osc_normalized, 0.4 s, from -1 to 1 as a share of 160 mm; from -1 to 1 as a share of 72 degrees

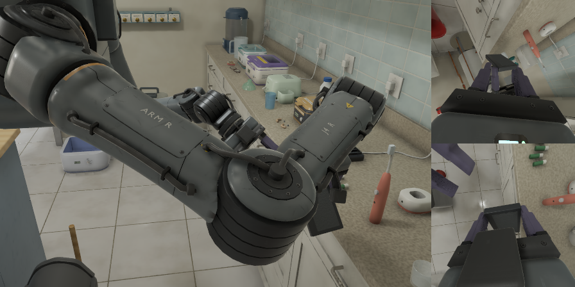R 527 -108 997, 14 47 -87, 98 5 18, 74. L 456 -30 1013, 65 -54 -54, 76 35 55, 50. Base. Camera 194 -735 1435, 15 88 -44, 99 -16 1

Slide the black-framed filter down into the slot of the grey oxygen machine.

[-0.007, 0.095, 0.157, 0.182, 0.236, -0.289, -0.36, -0.028, -0.063, 0.171, -0.290, 0.254, 0.248, -0.07, 0.000, 0.000, 0.000]
